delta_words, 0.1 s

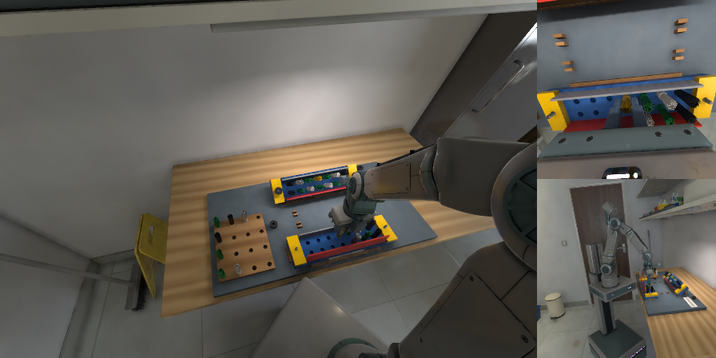R 233 588 282, 0 100 0, 97 0 23, 16. Base. Head 40 50. Camera 671, 0 77 64, 100 0 0

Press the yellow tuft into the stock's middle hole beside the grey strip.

R right 0 open 15 B500500500
